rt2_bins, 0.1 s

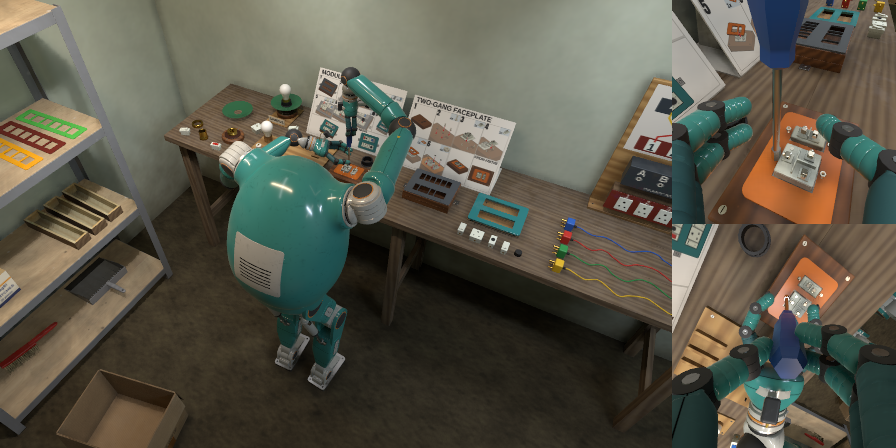R 500 68 1039, 1 1 -100, -78 -63 -1, 15, tips 0 -16 145, 12 16 146, -12 16 146. L 491 68 914, 37 -87 -33, -92 -39 -1, 49, tips 0 34 145, 12 -32 146, -12 -32 146. Base. Camera -874 -666 2171, 59 34 -73, 50 -87 0

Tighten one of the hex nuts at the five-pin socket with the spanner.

0 128 127 128 128 129 87 254 128 128 128 128 128 128 128 128 128 128 128 128 128 128 128 154 128 128 128 128 128 128 128 128 128 128 128 128
